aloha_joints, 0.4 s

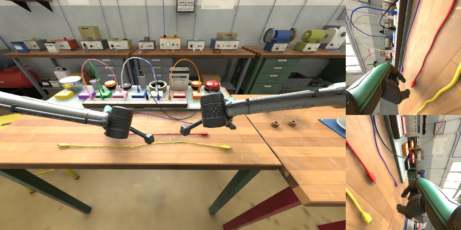R joints 126 40 -115 125 51 -106 66, 498 -215 929, 3 -71 -70, 100 -1 6, 10, tips 15 29 124, 15 65 125, 6 43 74, -10 40 66, -21 39 59. L joints 135 41 -131 127 49 -94 71, 500 249 896, 6 71 -70, -100 2 -6, 10, tips 15 -29 124, 15 -64 125, 7 -43 74, -10 -40 66, -21 -39 59. Torso joints 171. Base. Head 0 27. Camera 188 0 1223, 77 0 -64, 0 -100 0
[2.357, 0.718, -2.292, 2.222, 0.858, -1.644, 1.241, 0.11, 0.015, -0.029, 0.124, 0.015, -0.064, 0.125, 0.007, -0.043, 0.074, -0.010, -0.040, 0.066, -0.021, -0.039, 0.059, 2.198, 0.703, -2.006, 2.176, 0.889, -1.842, 1.155, 0.11, 0.015, 0.029, 0.124, 0.015, 0.065, 0.125, 0.006, 0.043, 0.074, -0.010, 0.040, 0.066, -0.021, 0.039, 0.059, 0.171, 0.000, 0.000, 0.000, 0.001, 0.471]

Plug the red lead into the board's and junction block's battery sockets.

[2.296, 0.687, -2.302, 2.199, 0.824, -1.647, 1.290, 0.06, 0.015, -0.033, 0.124, 0.015, -0.059, 0.125, 0.007, -0.043, 0.073, -0.010, -0.040, 0.066, -0.022, -0.039, 0.059, 2.199, 0.704, -2.005, 2.177, 0.889, -1.842, 1.156, 0.11, 0.015, 0.029, 0.124, 0.015, 0.065, 0.125, 0.006, 0.043, 0.074, -0.010, 0.040, 0.066, -0.021, 0.039, 0.060, 0.171, 0.000, 0.000, 0.000, 0.000, 0.471]
